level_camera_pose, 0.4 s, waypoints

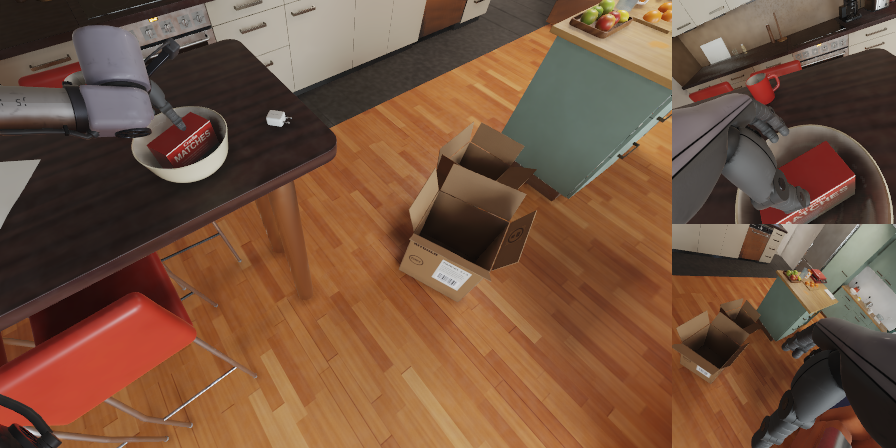R 575 217 132, 0 100 0, 49 0 87, 96, tips 15 -12 123, 26 105 124, 5 106 125, -16 106 122, -40 102 103. L -348 412 524, 13 96 24, 80 4 -60, 70, tips 16 -4 124, 24 -89 126, 5 -89 125, -15 -89 122, -37 -89 109. Base. Camera 551, 0 84 54, 100 0 0
R644554283500600500549500587096t500500500i500500500m500500500r500500500l500500500 L413603381513596524580504440070t500500500i500500500m500500500r500500500l500500500 B500500500

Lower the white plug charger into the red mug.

L402600386481598506557516419070
